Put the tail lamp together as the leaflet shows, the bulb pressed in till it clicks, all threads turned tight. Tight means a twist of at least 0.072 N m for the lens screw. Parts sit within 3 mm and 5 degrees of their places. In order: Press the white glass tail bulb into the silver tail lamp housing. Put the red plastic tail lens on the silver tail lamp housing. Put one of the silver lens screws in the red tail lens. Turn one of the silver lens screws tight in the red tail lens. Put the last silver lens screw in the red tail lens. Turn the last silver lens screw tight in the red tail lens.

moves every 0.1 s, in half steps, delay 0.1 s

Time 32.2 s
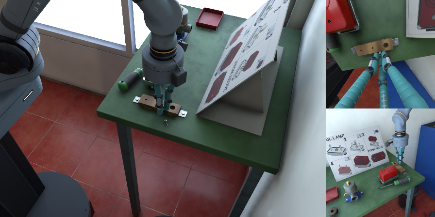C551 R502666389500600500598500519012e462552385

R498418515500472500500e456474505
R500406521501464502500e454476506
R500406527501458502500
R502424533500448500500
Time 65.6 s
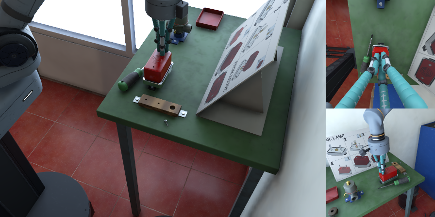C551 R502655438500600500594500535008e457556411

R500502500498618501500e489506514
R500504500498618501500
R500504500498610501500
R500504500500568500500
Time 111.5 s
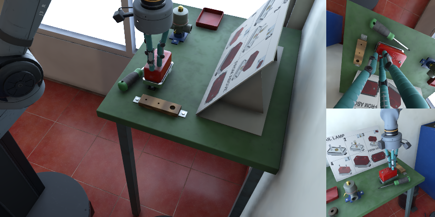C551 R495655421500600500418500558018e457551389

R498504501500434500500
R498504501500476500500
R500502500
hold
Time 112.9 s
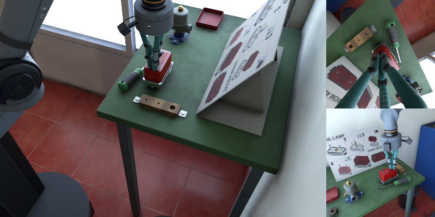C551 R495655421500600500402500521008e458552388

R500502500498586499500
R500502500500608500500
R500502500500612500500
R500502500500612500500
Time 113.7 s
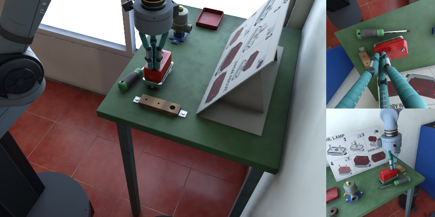C551 R495655421500600500501500600008e457550390

R500502500498612501500
R500502500498610501500
R500502500498610501500
R500502500498612501500
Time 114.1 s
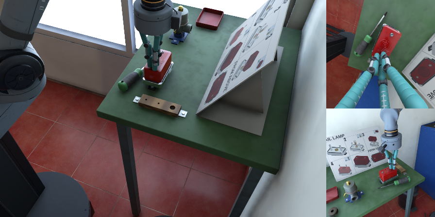C551 R495655421500600500574500567008e456549392

R500502500498612501500
R500502500498612501500
R500502500498612501500
R500502500498612501500
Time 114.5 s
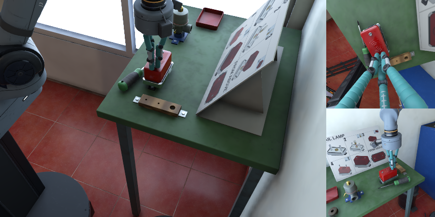C551 R495655421500600500599500490007e456549394

R500502500498604501500
R500502500500566500500
R500502500500524500500
hold
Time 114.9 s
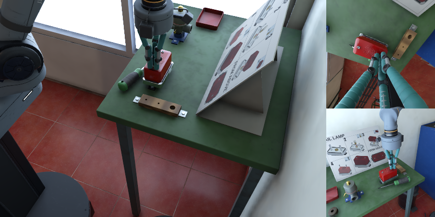C551 R495655421500600500569500428007e455549395

hold
R500502500500500500511
hold
hold
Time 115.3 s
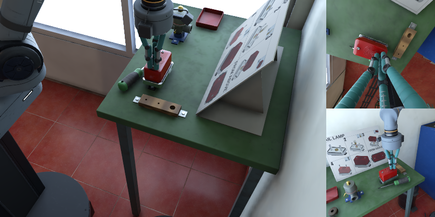C551 R495655421500600500569500427010e455548395

hold
hold
hold
R502500499
R500492500
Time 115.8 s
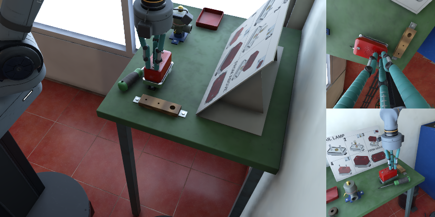C551 R495655421500600500569500427018e455548395

R499482498
R493466498
R488452495500500500540
R481440493500498500540
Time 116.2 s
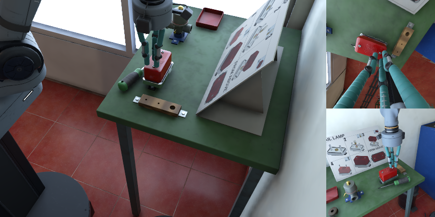C551 R494650421500600500569500427019e453547394

R474432491498498501540
R474428489498500501540e460482470
R472426490500500500538
R473430487
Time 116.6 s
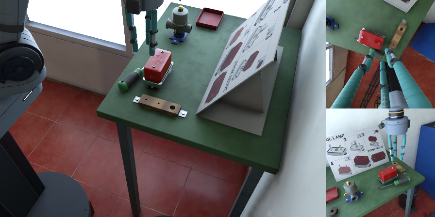C551 R489635418501600500569499428045e444542389

R476436489499500502500
R481452493
R489470497
R495486497
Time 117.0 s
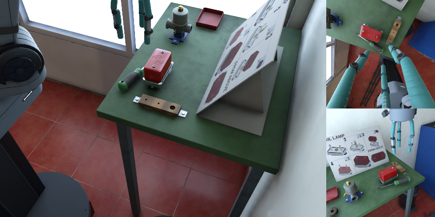C551 R484623416500600500569500428070e437540384

hold
hold
hold
hold
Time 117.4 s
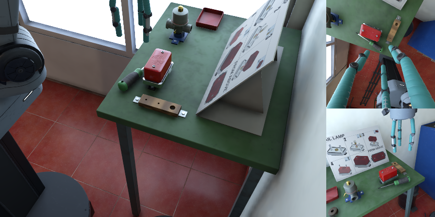C551 R484622416500600500569500428070e436540384

hold
hold
hold
hold
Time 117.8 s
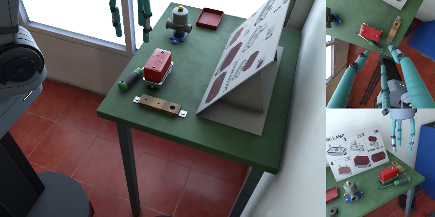C551 R484622416500600500569500428070e436540384

hold
hold
hold
hold
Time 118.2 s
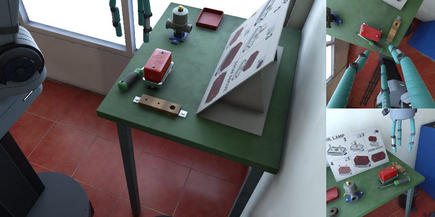C551 R484622416500600500569500428070e436540384

done
